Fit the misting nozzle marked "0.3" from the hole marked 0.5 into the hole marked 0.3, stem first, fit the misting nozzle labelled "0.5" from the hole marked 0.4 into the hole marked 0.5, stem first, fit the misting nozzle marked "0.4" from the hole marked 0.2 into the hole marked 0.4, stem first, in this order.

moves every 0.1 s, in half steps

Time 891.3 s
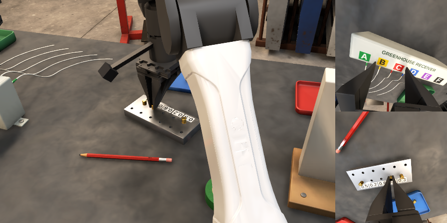C539 R485607380500600499421501562008 L388587390502600501402502518075

hold
R500500500500500500500
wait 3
R500500500500500500512
hold
hold
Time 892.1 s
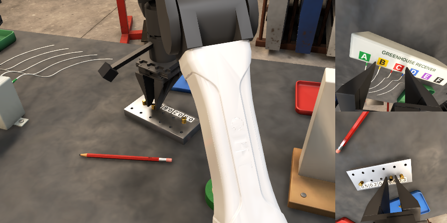C539 R486607380500600499421501561020 L388587390502600501402502518075

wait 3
R499498497496500500500
R498492495
R498460493497500501500
R499426491501500503500
R506402483503500503500
R517386468503500503530
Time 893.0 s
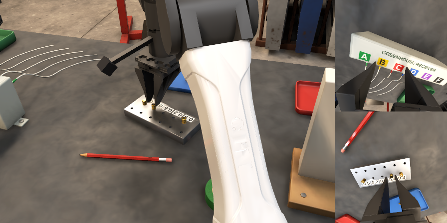C539 R486603380500600498421502562020 L388587390502600501402502518075

R523382445499498502500
R526382431497498501500
R524398436499498502500
R523424447501500503500
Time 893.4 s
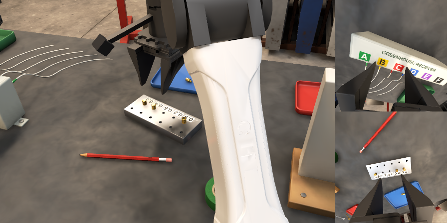C539 R488590374500600499421501562050 L388587390502600501402502518075

R518454460
R514476469
hold
R509490482497498501500
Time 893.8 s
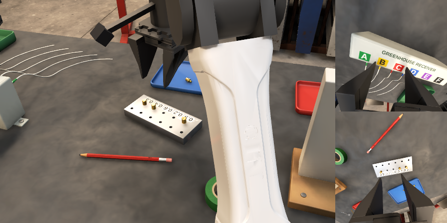C539 R489585371500600500421500562050 L388587390502600501402502518075

R508488484
hold
hold
hold
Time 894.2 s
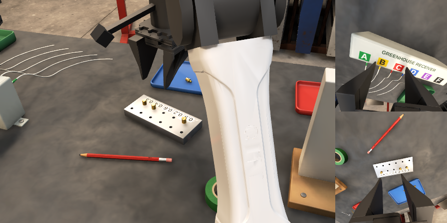C539 R489586370500600499421501562050 L388587390502600501402502518075

hold
hold
hold
hold
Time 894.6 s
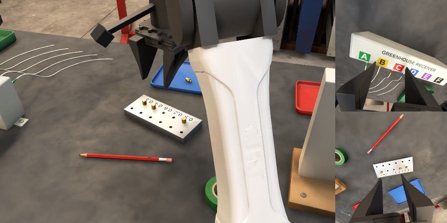C539 R489586370500600499421501562050 L388587390502600501402502518075

hold
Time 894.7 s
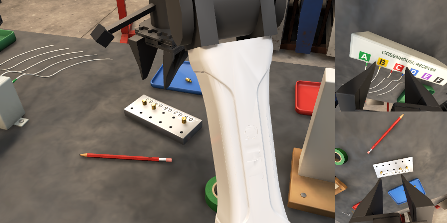C539 R489586370500600499421501562050 L388587390502600501402502518075

hold
hold
hold
hold
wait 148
done
